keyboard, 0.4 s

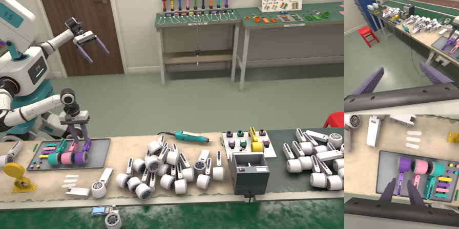R -519 909 998, -1 100 -7, -100 0 1, 40. L -500 709 1541, 58 71 -40, -56 0 -83, 128. Base. Camera 1752, -4 61 79, 100 6 0

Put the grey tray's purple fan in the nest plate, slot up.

R> d1 f2 s4
